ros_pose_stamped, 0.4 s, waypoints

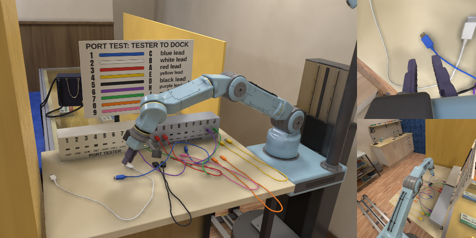R 826 92 81, 46 -4 -89, -68 -66 -32, 25. Base. Camera 1057 973 599, -39 -84 -38, -91 41 5
pose: {position: {x: 0.8265, y: 0.0920, z: 0.0806}, orientation: {x: -0.882, y: 0.406, z: -0.225, w: 0.080}}
gripper: {position: 0.0246}
base: {forward: 0.0000, left: 0.0000, turn_left: 0.000}

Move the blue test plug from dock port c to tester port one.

pose: {position: {x: 0.8111, y: 0.0964, z: 0.0788}, orientation: {x: -0.951, y: 0.218, z: -0.219, w: -0.008}}
